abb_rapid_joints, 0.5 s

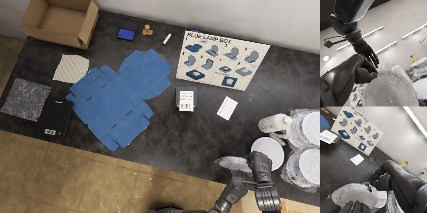R joints 106 16 -62 55 47 -82 39, 742 -143 231, 14 -1 -99, 98 -11 14, 0, tips 12 44 124, 22 49 125, 6 52 128, -12 47 122, -28 49 109. L joints 67 -1 -57 86 -33 -45 67, 666 -147 201, 85 -33 -41, -38 15 -91, 0, tips 14 -45 124, 20 -53 126, 3 -47 126, -12 -47 122, -27 -49 109. Torso joints 171. Base. Camera 680 246 1113, 22 5 -97, 23 -97 0
T_ROB_R: MoveAbsJ [105.7,15.6,-62.2,55.2,47.1,-82.1,38.7], vmax, fine, tool0;
T_ROB_R: g_MoveTo 0.0;
T_ROB_R: Set_thumb [11.9,43.6,123.9];
T_ROB_R: Set_index [21.6,48.7,125.1];
T_ROB_R: Set_middle [6.4,52.2,128.3];
T_ROB_R: Set_ring [-12.3,47.2,121.8];
T_ROB_R: Set_little [-27.7,49.2,109.3];
T_ROB_L: MoveAbsJ [67.1,-1.1,-56.6,85.8,-33.0,-44.7,66.8], vmax, fine, tool0;
T_ROB_L: g_MoveTo 0.0;
T_ROB_L: Set_thumb [13.7,-45.3,124.1];
T_ROB_L: Set_index [20.0,-53.2,126.2];
T_ROB_L: Set_middle [2.7,-47.2,126.0];
T_ROB_L: Set_ring [-12.2,-46.9,122.0];
T_ROB_L: Set_little [-27.1,-49.0,109.3];
Set_torso [171.1];
Set_base [0.0,0.0,0.0];

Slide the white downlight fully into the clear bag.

T_ROB_R: MoveAbsJ [105.9,15.4,-62.4,53.3,46.5,-81.5,38.7], vmax, fine, tool0;
T_ROB_R: Set_thumb [18.9,73.0,109.0];
T_ROB_R: Set_index [18.8,31.1,116.6];
T_ROB_R: Set_middle [5.1,38.6,120.9];
T_ROB_R: Set_little [-27.6,49.7,109.3];
T_ROB_L: MoveAbsJ [69.0,-1.2,-58.0,82.8,-32.7,-42.0,69.8], vmax, fine, tool0;
T_ROB_L: Set_thumb [19.0,-74.2,109.6];
T_ROB_L: Set_index [19.2,-34.8,118.4];
T_ROB_L: Set_middle [4.9,-38.5,121.1];
T_ROB_L: Set_ring [-12.2,-47.5,121.9];
T_ROB_L: Set_little [-27.0,-49.0,109.3];
